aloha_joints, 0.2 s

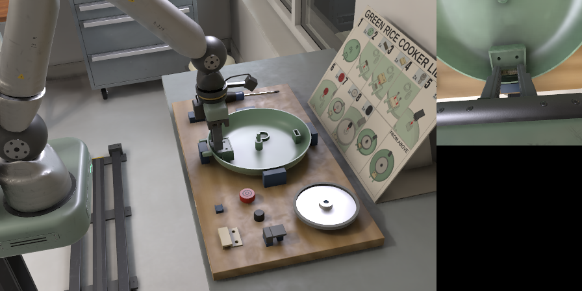R joints -4 17 -1 121 0 42 1, 458 21 72, 0 0 -100, 2 -100 0, 25. Torso joints 486. Camera 349 -932 778, 9 79 -60, 98 -17 -7
[-0.068, 0.303, -0.019, 2.107, 0.008, 0.729, 0.021, 0.23, 0.486]

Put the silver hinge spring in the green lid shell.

[-0.068, 0.307, -0.019, 2.110, 0.008, 0.721, 0.021, 0.18, 0.486]
